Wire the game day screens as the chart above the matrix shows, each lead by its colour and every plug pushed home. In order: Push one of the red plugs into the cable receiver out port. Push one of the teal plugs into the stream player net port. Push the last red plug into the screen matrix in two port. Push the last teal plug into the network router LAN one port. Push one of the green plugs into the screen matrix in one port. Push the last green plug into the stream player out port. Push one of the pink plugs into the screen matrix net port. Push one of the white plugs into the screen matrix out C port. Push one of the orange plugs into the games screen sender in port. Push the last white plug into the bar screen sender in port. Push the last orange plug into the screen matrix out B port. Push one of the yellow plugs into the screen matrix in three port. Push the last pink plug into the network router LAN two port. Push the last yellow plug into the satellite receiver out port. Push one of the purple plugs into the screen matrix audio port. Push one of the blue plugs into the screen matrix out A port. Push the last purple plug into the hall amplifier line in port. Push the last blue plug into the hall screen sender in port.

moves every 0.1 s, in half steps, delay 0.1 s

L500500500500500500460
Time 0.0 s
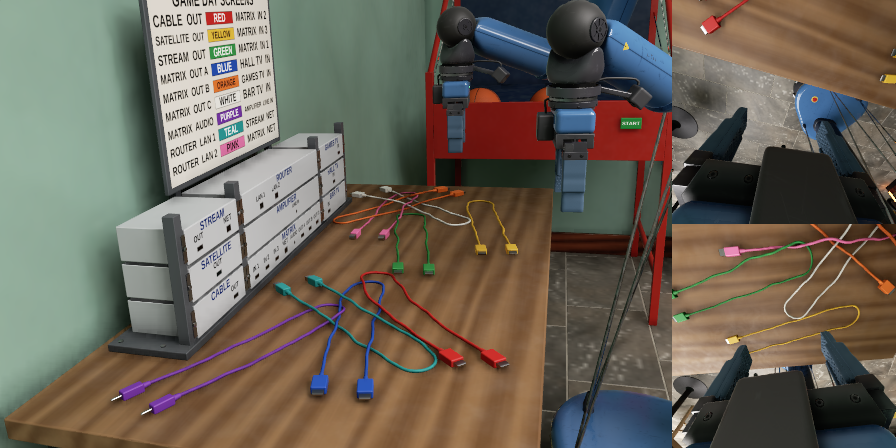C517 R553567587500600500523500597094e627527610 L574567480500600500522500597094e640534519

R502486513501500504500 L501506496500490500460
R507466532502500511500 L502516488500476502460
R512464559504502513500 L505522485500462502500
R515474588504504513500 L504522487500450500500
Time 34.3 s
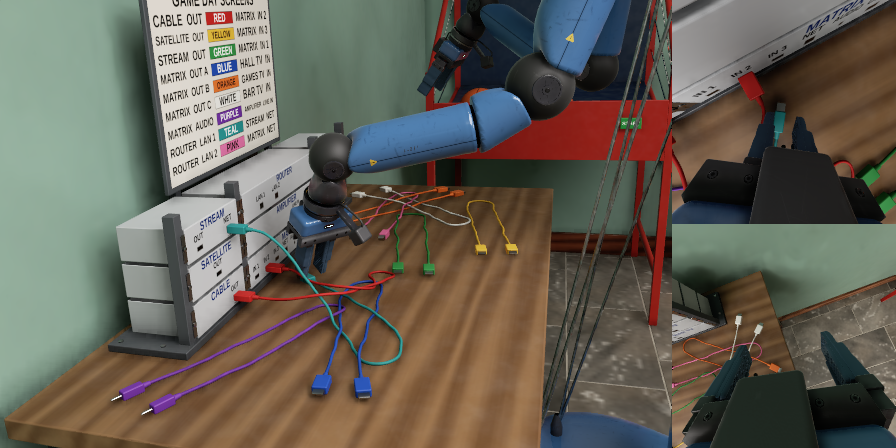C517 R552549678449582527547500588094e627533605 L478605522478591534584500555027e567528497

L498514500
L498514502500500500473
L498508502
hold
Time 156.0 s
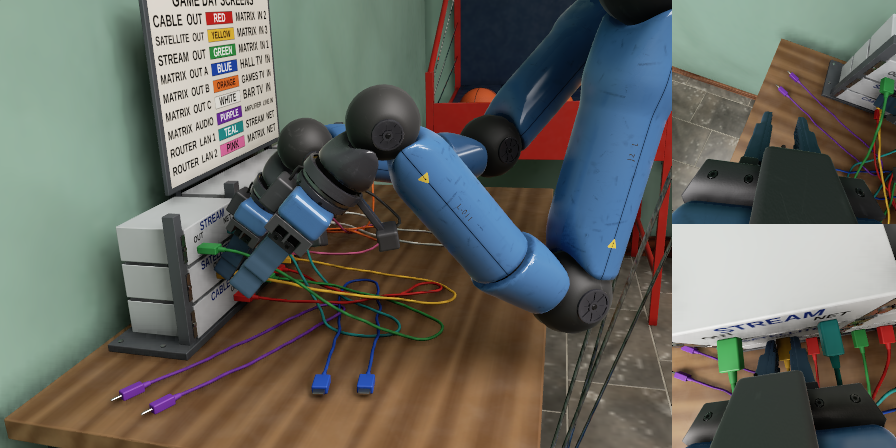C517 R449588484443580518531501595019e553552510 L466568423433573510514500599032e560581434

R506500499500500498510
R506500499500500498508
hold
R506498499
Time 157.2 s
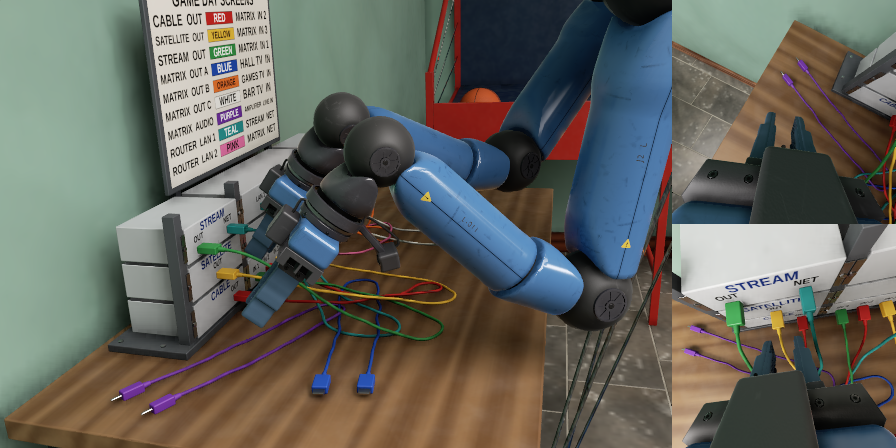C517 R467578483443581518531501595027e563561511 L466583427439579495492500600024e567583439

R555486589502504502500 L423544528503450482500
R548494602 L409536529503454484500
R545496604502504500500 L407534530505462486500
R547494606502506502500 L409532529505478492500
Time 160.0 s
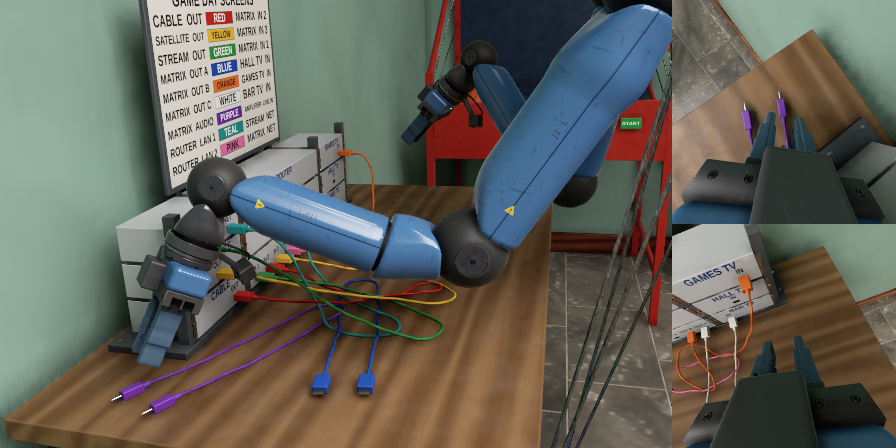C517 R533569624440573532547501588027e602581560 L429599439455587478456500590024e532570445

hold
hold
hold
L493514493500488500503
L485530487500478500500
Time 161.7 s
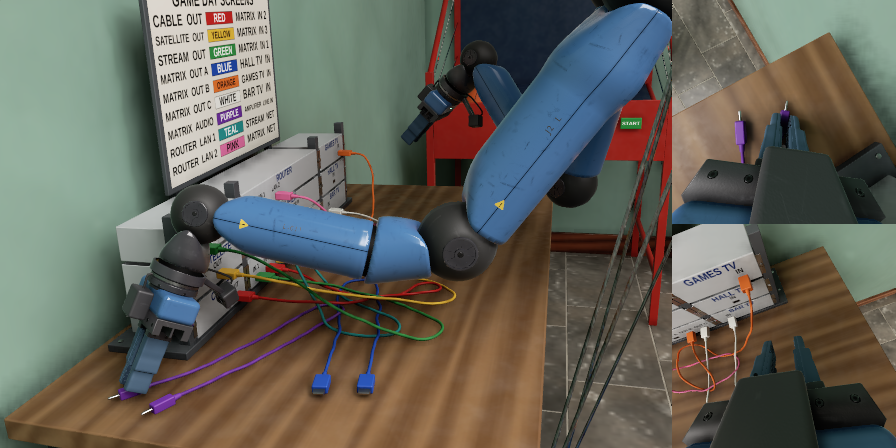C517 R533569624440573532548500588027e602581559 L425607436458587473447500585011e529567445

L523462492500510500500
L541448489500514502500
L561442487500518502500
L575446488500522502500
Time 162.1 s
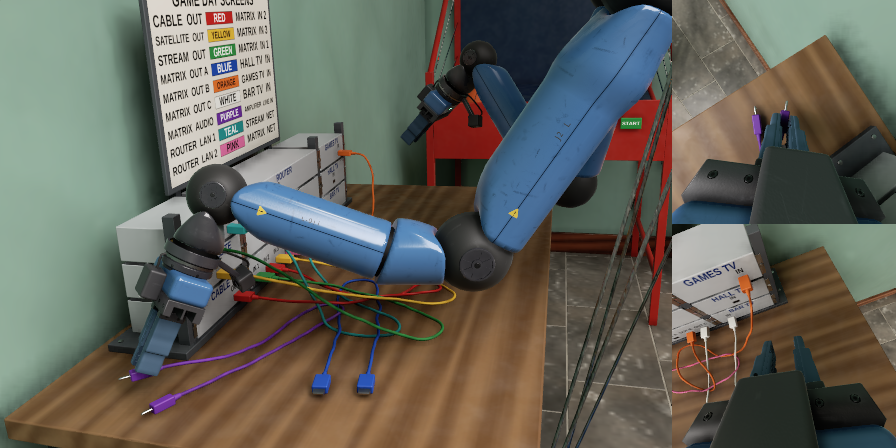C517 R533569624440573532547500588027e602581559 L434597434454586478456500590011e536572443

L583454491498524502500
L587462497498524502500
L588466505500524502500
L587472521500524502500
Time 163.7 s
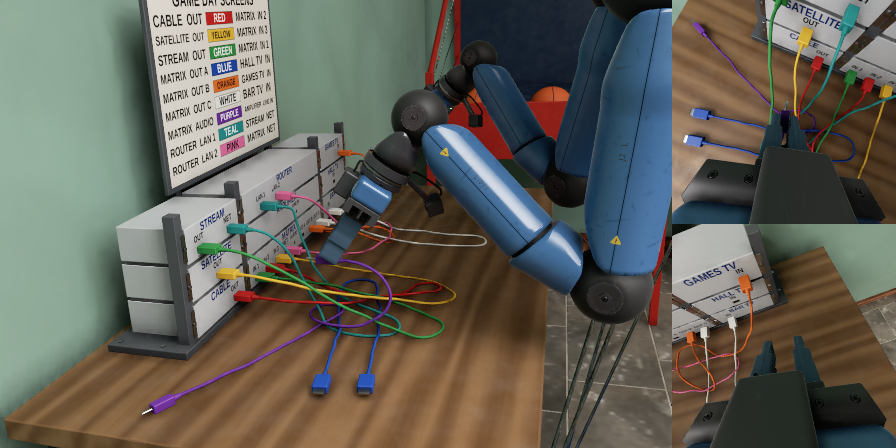C517 R533569624440573532548500588027e602581559 L489581480444582507512501599011e575584444

L526500593500512498500
L524500592500512498500
L522498594500512498500
L520498594500510498500
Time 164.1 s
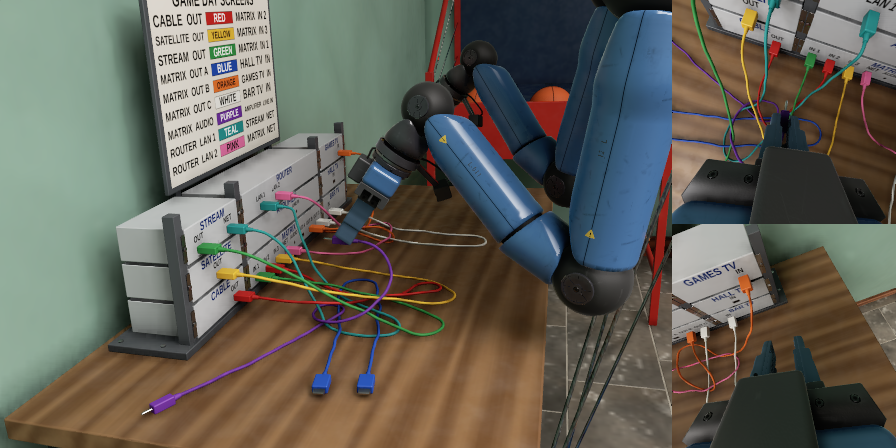C517 R533569624440573532548500588027e602581559 L495581501445583511521501598011e571583450

L516498594500510498500
L512498595500510496500
L506498595500508496500
L498496594502508498500
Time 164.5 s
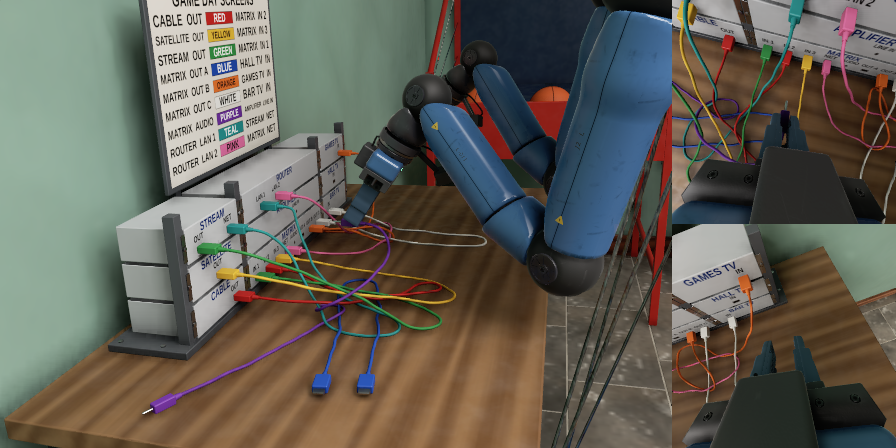C517 R533569624440573532548500588027e602581559 L498581519448584514527501596011e567581459

L490494594500506498500
L478496591500504496500
L469498588500502496500
L459508583500502496500
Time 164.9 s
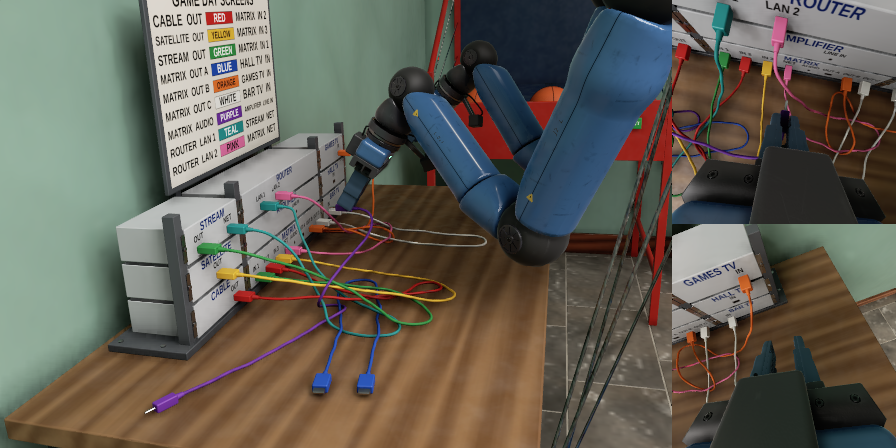C517 R533569624440573532548500588027e602581559 L493581542450586515530501595011e558573476

L454522574500502496500
L454546548
L458568523
L469570505
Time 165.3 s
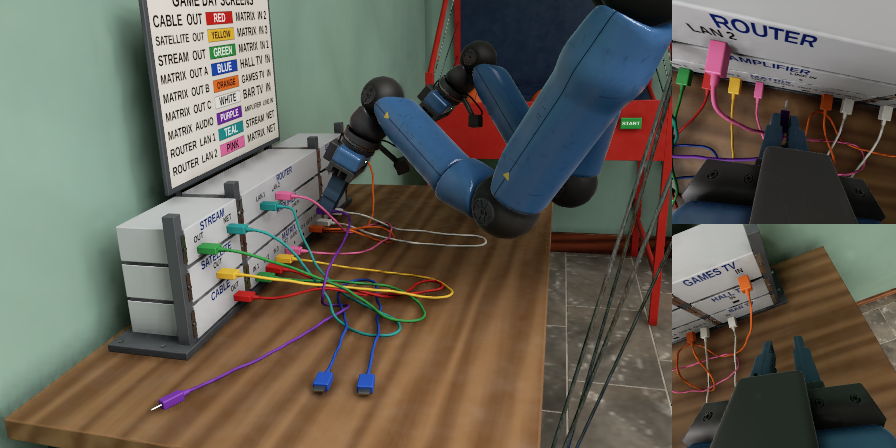C517 R533569624440573532548500588027e602581559 L484590554452587515531501595011e553568483

L480562498
L488550495
L492536495
L496520498
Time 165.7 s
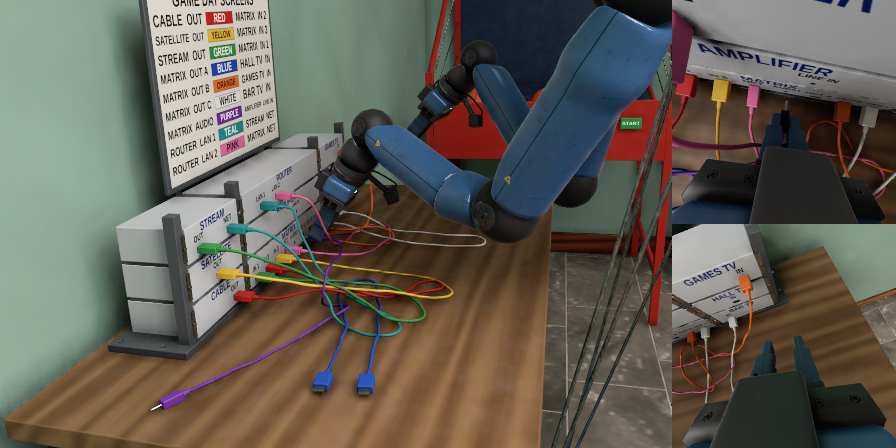C517 R533569624440573532548500588027e602581559 L480601554452586515531500595011e553569481

hold
hold
hold
L492498499
L486498501500498498500
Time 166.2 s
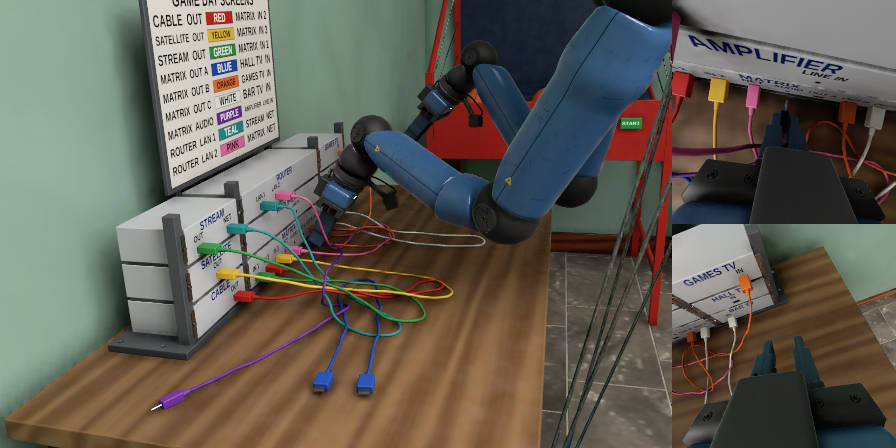C517 R533569624440573532548500588027e602581559 L480602554452586515531500595011e552569481

L484498503
L486500503
L488500503
L492500503
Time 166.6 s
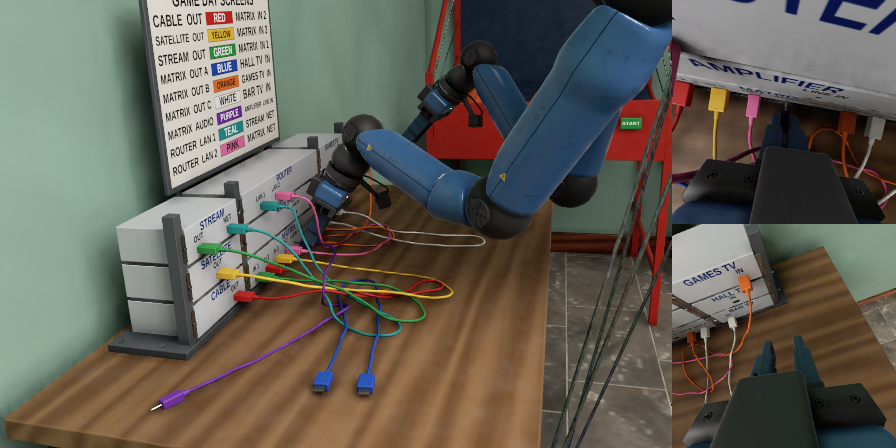C517 R533569624440573532548500588027e602581559 L477602554453587515530500595011e550568482

L490500501
L488500503500500500500
L486500503
L486500503
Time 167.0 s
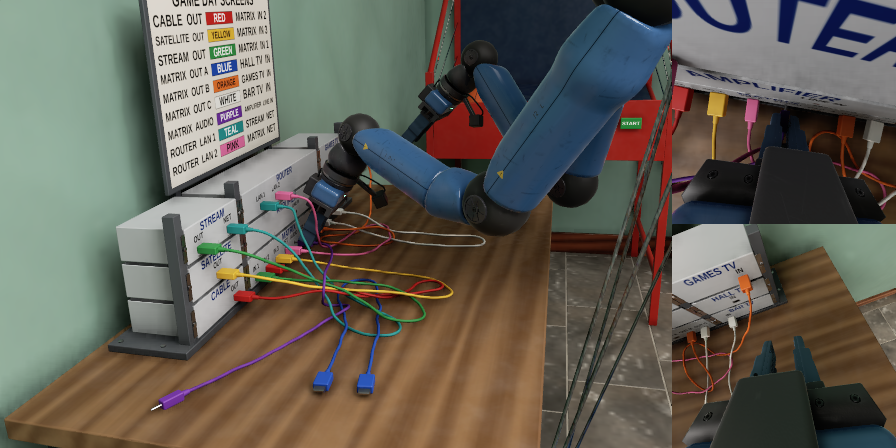C517 R533569624440573532548500588027e602581559 L475602555453587515531500595011e549567483

L486500503
L482500504
L479500506
L477502506
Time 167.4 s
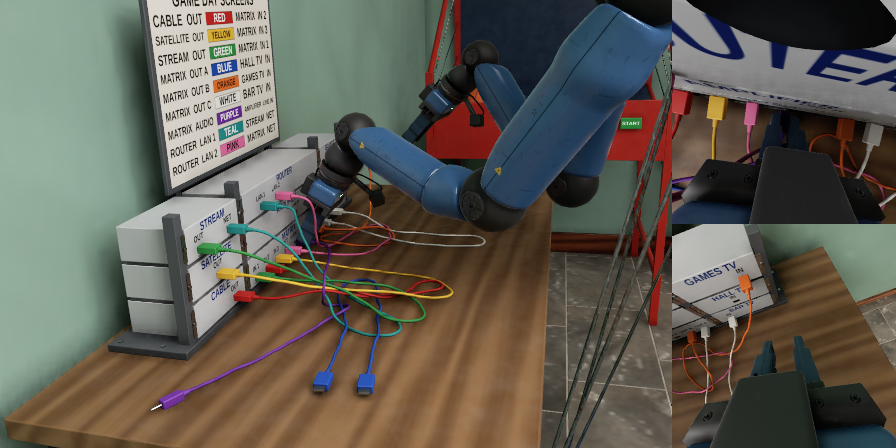C517 R533569624440573532548500588027e602581559 L474602555454588515531500595011e548565484

hold
hold
R496502502500500500500 L494500499
L504500496
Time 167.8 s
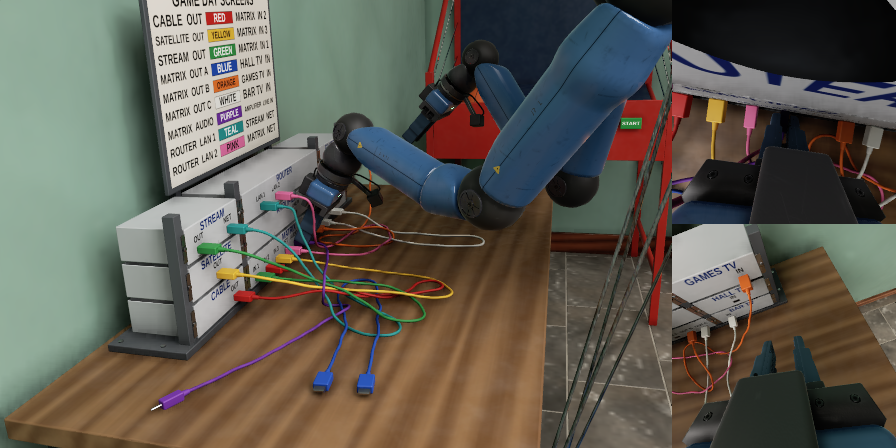C517 R533569624440573532548500588027e602581559 L474602555454587515531500595011e548566484

L506500497
hold
hold
hold
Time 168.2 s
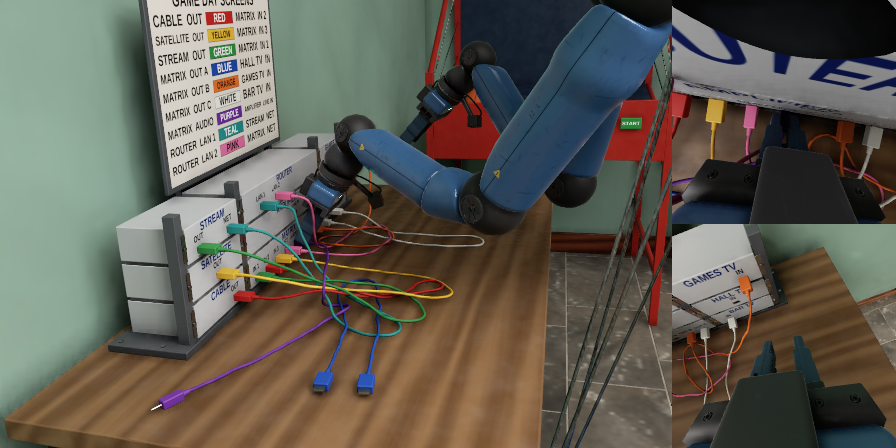C517 R532569624440573532547500588027e602581559 L474602555453587516531500595011e549567483

L504500496498500500513
hold
hold
hold
hold
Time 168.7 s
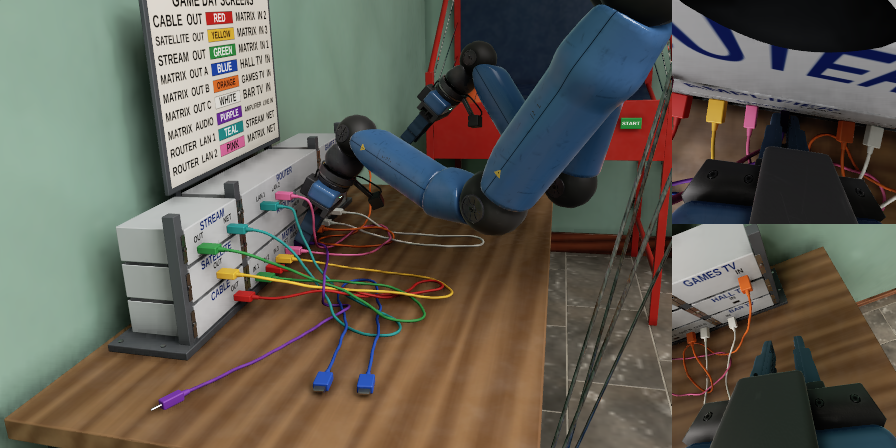C517 R532569624440573532548500588027e602581559 L474602555452587516531500595013e549567483

hold
R498500496500500500505 L502498500
R491504467 L510492497
R483508434500496500500 L521482494
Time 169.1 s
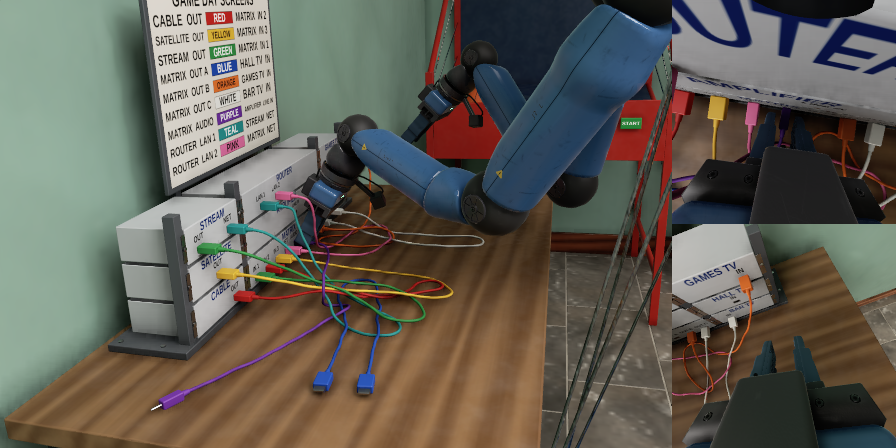C517 R533569624440573532548500588027e602581559 L475602555453587515531500595024e549567483

R478510408500488500500 L535472489
R475512394500482498500 L544464480
R473514387498476498500 L548456458500498500500
R471514387498470498500 L546452436500498500500
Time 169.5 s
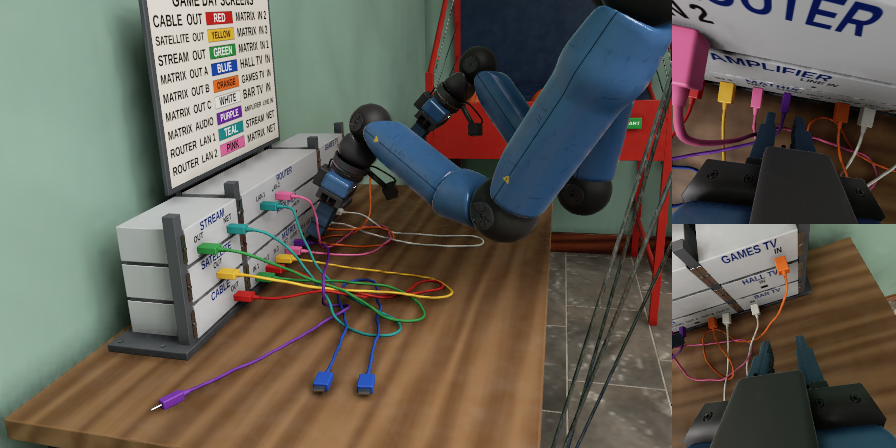C517 R527572602438574526539500592032e608583548 L483595551452587515531500595024e554571479

R469514387498466496500 L521460411502498502500
R469514385498464496500 L495472391502496504500
R469514385498462496500 L482478384500496504500
R470512383498458496500 L478478382499496506500
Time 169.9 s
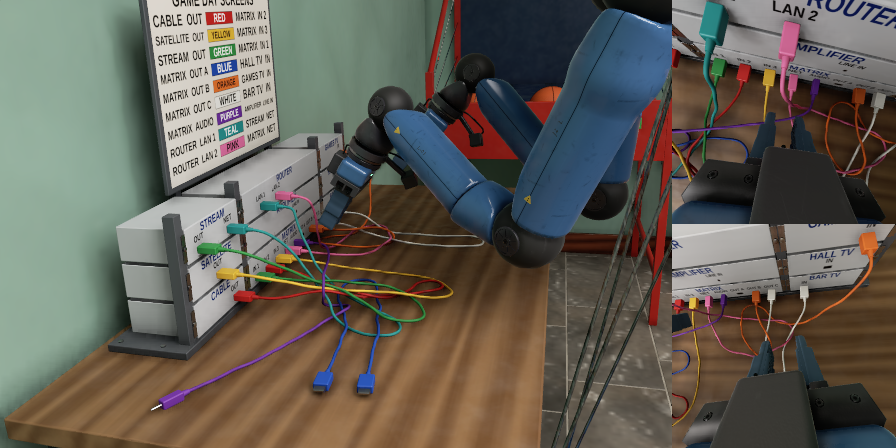C517 R521575577436576510514500599032e611584544 L486587531450585516529499596024e559577466

R471512385498456496500 L478480384501494508500
R471512385499456494500 L478480384501494508500
R471512385499456494500 L478480382499494508500
R469510385500454496500 L478480382499492508500
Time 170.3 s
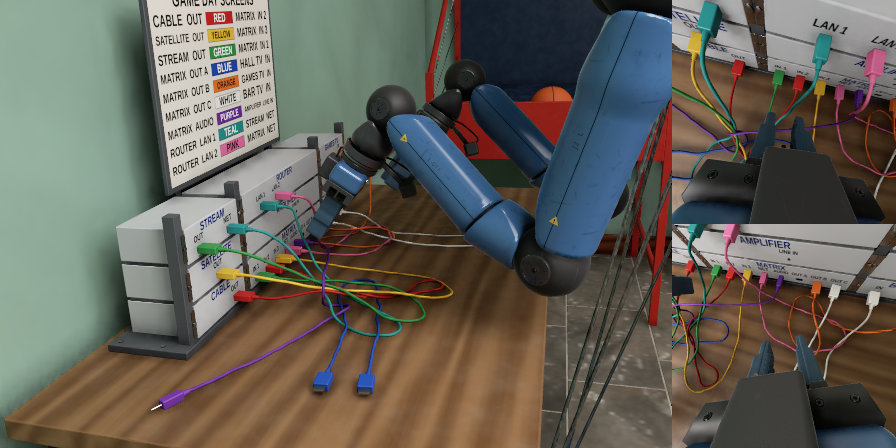C517 R514578552439579489482500598032e608584544 L482582505445582515526500597024e564581454

R469512385500452496500 L478480384501492508500
R469512385500452494500 L478480384501494508500
R471510387502454494500 L478480382501494508500
R471510389502454496500 L478480384501494508500
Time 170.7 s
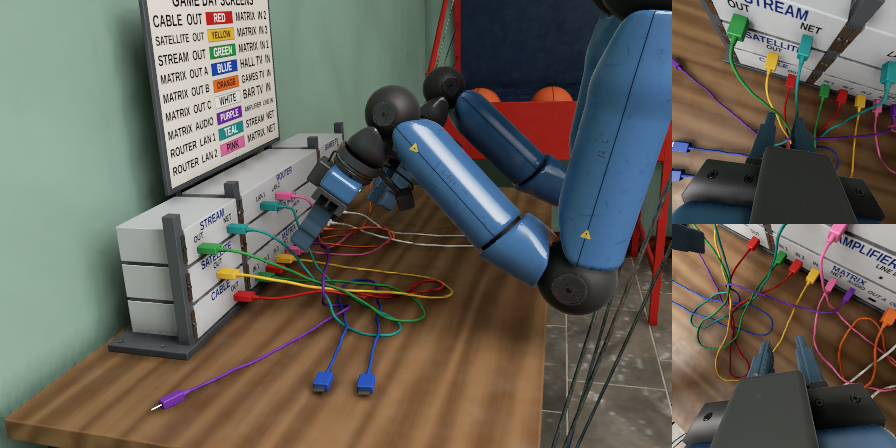C517 R508581527450581471450500586032e599582542 L477578479440579513521500598024e568583445

R471510389502454496500 L478480384499494508500
R471512389502456496500 L480480384500494506500
R471512389502458496500 L479480386500494506500
R471512389502460498500 L477478386500494506500
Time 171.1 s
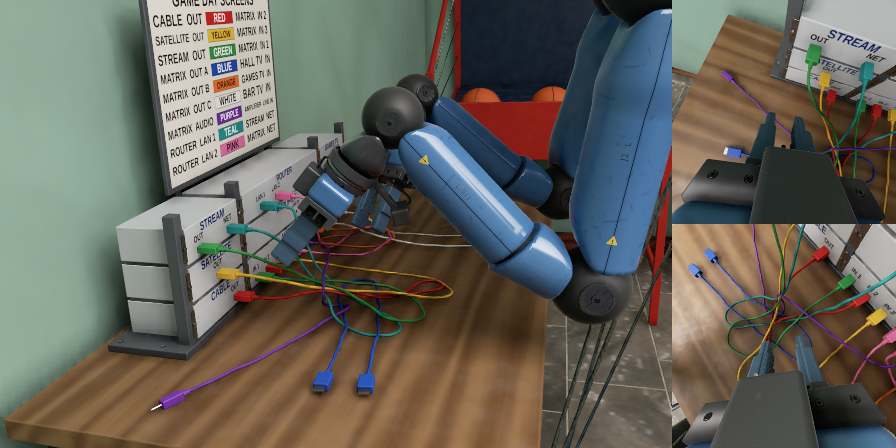C517 R502584502464584458424500565032e586579537 L472573454435575512517500598024e568583441

R471512391502462498500 L479480390500496504500
R471514391502464498500 L481480396500496504500
R471514391502466498500 L483484412
R471516393502468500500 L488488433
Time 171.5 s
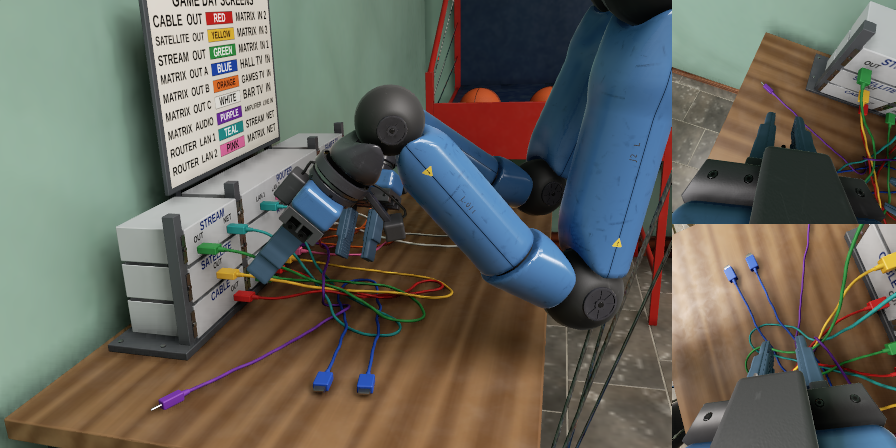C517 R496587478479585452409500541032e574573528 L468569430432573510515500599024e562582436

R471518395502472500500 L495492463
R473518395502476500500
R474520402502482500500 L500498500
R475522412500488500500
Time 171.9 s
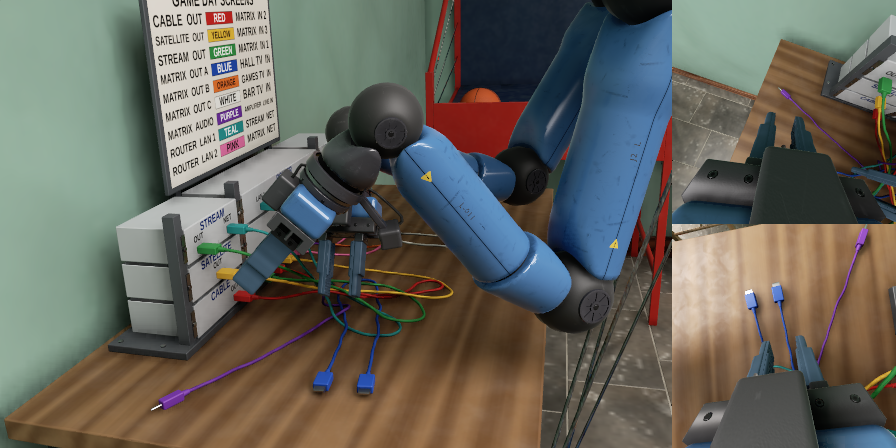C517 R490592455489586451402500522032e564563516 L467568423432573510514500599024e560581434

R480530432 L500500500
R486534453
R492522477
hold
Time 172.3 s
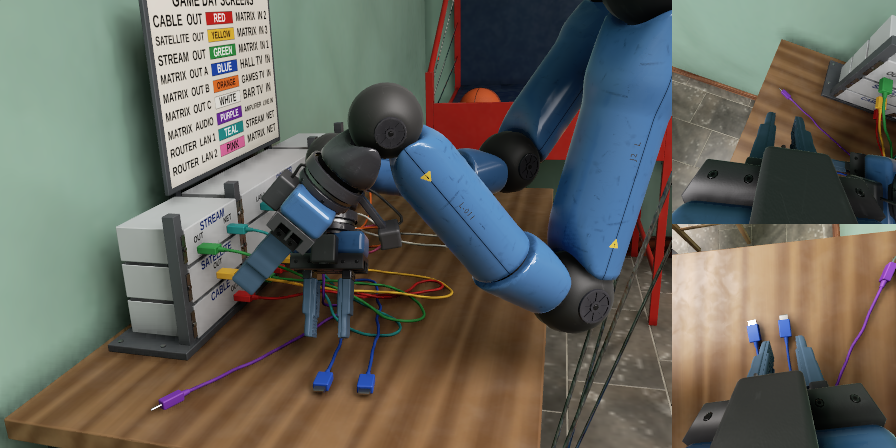C517 R486598441491587451402501518032e560558510 L466568423432573509514500599024e560581434

hold
hold
R497516490500504500500
R494534477500506500500
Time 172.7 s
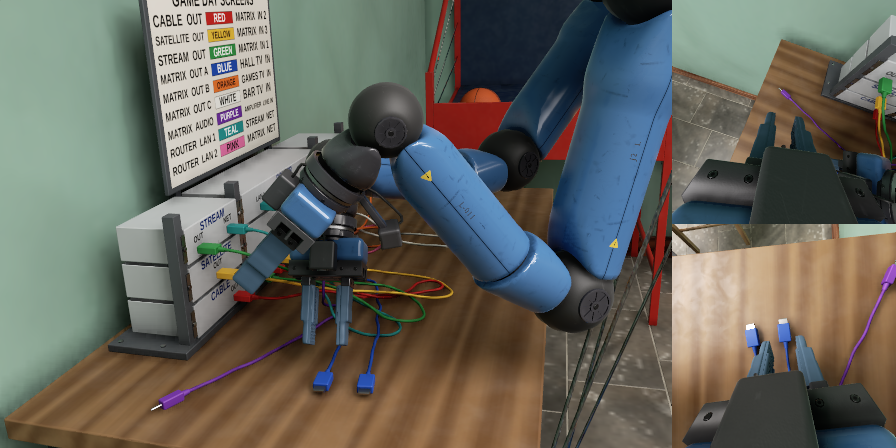C517 R486599441491586450402500519032e560558510 L467568423432573509514500599024e560581434

R494534475
R496526482
R499520488
R499512494500500502468
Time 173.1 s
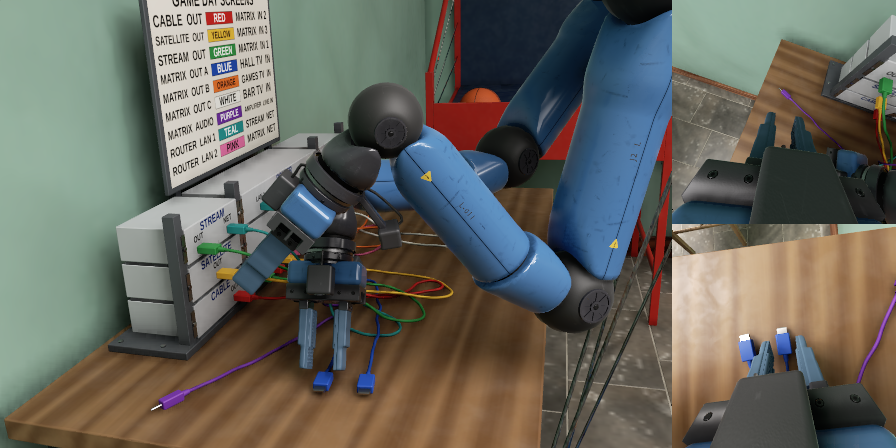C517 R485606436490586451402500521032e559555507 L466568423432573509514500599024e560581434

R498504498
hold
hold
hold
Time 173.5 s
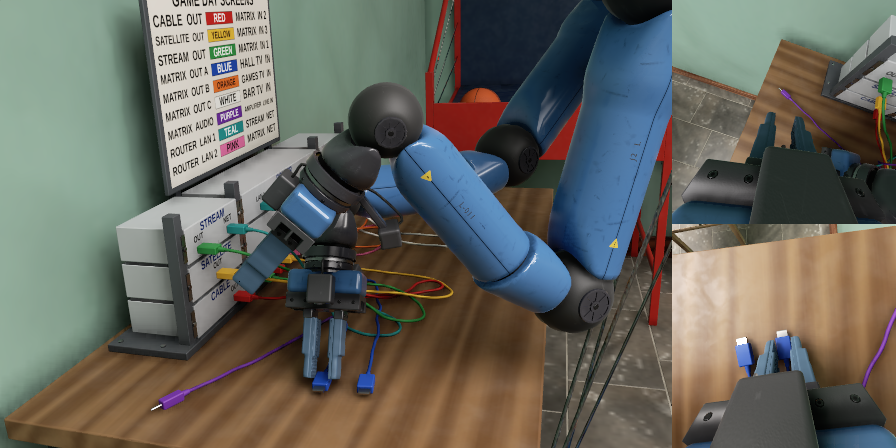C517 R485607436489586451402500521019e559555507 L467568423432573509514500599024e560581434

hold
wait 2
R502482502500504500500
R501460508500508500500
R502438522500518500500
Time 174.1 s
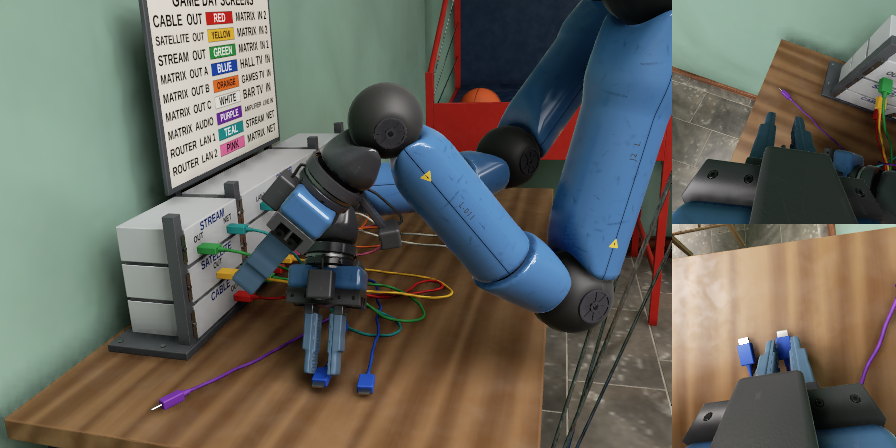C517 R485603436487586451403499524019e560557508 L466568423432573509514500599024e560581434

R505428537498528500500
R506428551498536500500
R507438563498542500500
R508450573496546502500
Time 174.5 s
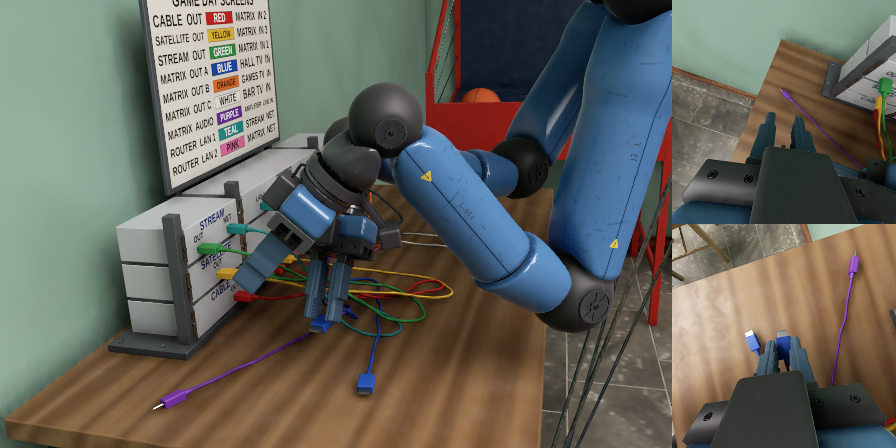C517 R486588447474585455413500549019e566563513 L467568423432573509514500599024e560581434

R509462579498546502500
R513474585498544500500
R517484588498540502500
R517492588498538502500
